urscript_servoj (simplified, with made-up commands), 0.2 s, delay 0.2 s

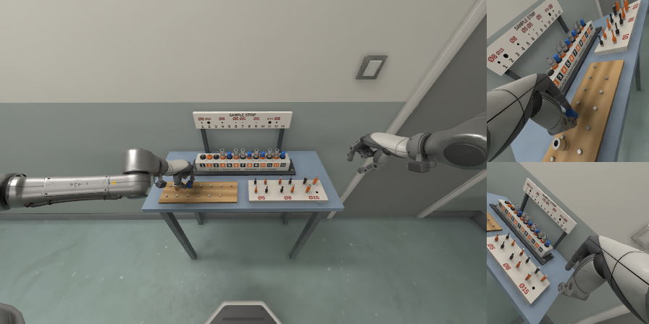R joints 16 107 -21 121 -90 29 -163, 510 -357 232, 19 7 -98, 92 34 21, 17, tips 15 28 134, 17 73 135, 7 47 80, -11 44 72. L joints 55 75 -81 125 40 -36 47, 574 231 53, 4 -2 -100, -78 62 -4, 6, tips 16 -34 134, 17 -65 136, 7 -47 73, -11 -44 64. Torso joints 722. Base. Head 0 43. Camera 136 0 594, 72 0 -69, 0 -100 0
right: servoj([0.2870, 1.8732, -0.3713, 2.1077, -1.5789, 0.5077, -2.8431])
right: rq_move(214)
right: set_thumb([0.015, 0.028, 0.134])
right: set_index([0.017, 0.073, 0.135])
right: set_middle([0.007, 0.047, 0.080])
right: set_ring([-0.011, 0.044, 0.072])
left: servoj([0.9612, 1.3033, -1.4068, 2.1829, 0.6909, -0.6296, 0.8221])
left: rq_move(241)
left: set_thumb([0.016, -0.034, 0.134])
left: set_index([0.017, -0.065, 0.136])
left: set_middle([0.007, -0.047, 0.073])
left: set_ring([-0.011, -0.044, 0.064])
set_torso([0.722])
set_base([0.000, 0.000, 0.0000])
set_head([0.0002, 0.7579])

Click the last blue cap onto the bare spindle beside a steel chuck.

right: servoj([0.2879, 1.8753, -0.3705, 2.1069, -1.5733, 0.5081, -2.8464])
right: rq_move(213)
right: set_index([0.016, 0.074, 0.135])
right: set_middle([0.006, 0.047, 0.080])
left: servoj([0.9951, 1.1771, -1.3263, 2.1430, 0.5558, -0.8528, 1.1162])
left: rq_move(255)
left: set_thumb([0.017, -0.046, 0.131])
left: set_index([0.018, -0.054, 0.132])
left: set_middle([0.007, -0.048, 0.068])
left: set_ring([-0.011, -0.045, 0.061])
set_torso([0.721])
set_base([0.000, 0.000, 0.0003])
set_head([-0.0007, 0.7556])
